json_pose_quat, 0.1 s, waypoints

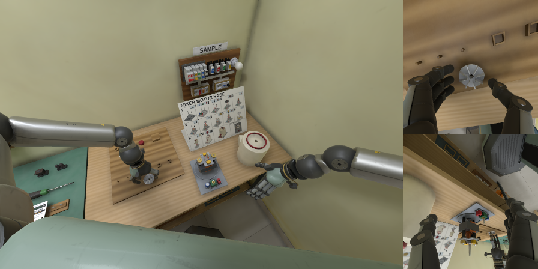R 400 -206 948, 11 46 -88, -97 25 1, 126, tips 0 -76 145, 23 74 147, 0 74 147, -23 74 146. L 381 320 868, -1 3 -100, 19 -98 -3, 65, tips 0 43 145, 23 -40 147, 0 -40 146, -23 -40 146. Base. Head 7 51. Camera 130 9 1570, 62 7 -78, 11 -99 0
{"right": {"position": [0.400, -0.206, 0.948], "rotation": [0.191, -0.593, 0.767, 0.151], "gripper": 0.126, "thumb": [0.000, -0.076, 0.145], "index": [0.023, 0.074, 0.147], "middle": [0.000, 0.074, 0.147], "ring": [-0.023, 0.074, 0.146]}, "left": {"position": [0.381, 0.320, 0.868], "rotation": [0.014, -0.995, -0.096, 0.003], "gripper": 0.065, "thumb": [0.000, 0.043, 0.145], "index": [0.023, -0.040, 0.147], "middle": [0.000, -0.040, 0.146], "ring": [-0.023, -0.040, 0.146]}, "base": [0.000, 0.000, 0.000], "head": [0.115, 0.890]}

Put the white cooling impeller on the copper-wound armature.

{"right": {"position": [0.400, -0.207, 0.947], "rotation": [0.192, -0.594, 0.766, 0.153], "middle": [0.000, 0.074, 0.146]}, "left": {"position": [0.381, 0.320, 0.859], "rotation": [0.014, -0.995, -0.096, -0.002]}, "base": [0.000, 0.000, -0.001], "head": [0.111, 0.890]}
